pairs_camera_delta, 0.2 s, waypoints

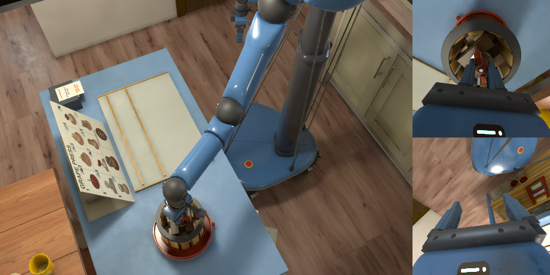R 157 -491 1966, 2 51 86, -7 86 -51, 94. L -91 273 1465, 2 51 86, -60 69 -40, 28. Base. Camera 2355, -2 -51 -86

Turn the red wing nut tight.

R: position x=+0 y=+0 z=+0 | L: position x=+0 y=+0 z=+0 rotation rx=+0.0 ry=+0.6 rz=+1.0 grip=+22
